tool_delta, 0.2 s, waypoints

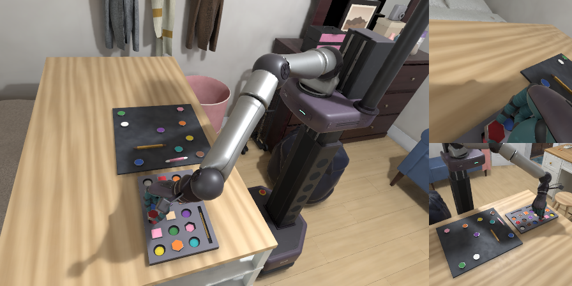R -83 647 433, -18 98 -12, -74 -5 67, 14, tips 16 27 124, 15 67 125, 6 44 65, -10 42 57, -22 41 52. Base. Camera 1591, 9 64 76, 99 -14 0

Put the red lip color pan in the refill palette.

R497499510500500499486t500508498i501493499m500500500r500499501l500500500 B500500500
